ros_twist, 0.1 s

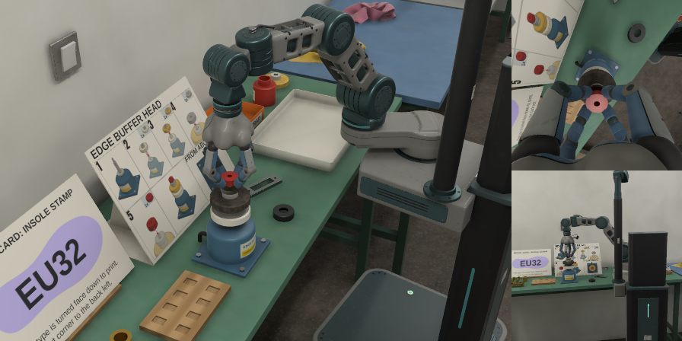R 293 537 215, 0 -1 -100, -99 13 0, 30, tips 0 -24 157, 24 0 157, 0 25 157, -25 0 158. Base. Camera -439 1490 1030, 48 -68 -55, -82 -57 0

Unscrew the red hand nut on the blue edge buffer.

twist: {linear: {x: 0.000, y: 0.000, z: 0.000}, angular: {x: 0.03, y: 0.02, z: 2.22}}
gripper: {position: 0.015}
thumb: {thumb_x: 0.000, thumb_y: 0.000, thumb_z: 0.000}
index: {index_x: 0.000, index_y: 0.000, index_z: 0.000}
middle: {middle_x: 0.000, middle_y: 0.000, middle_z: 0.000}
ring: {ring_x: 0.000, ring_y: 0.000, ring_z: 0.000}
cmd_vel: {linear: {x: 0.000, y: 0.000}, angular: {z: 0.00}}
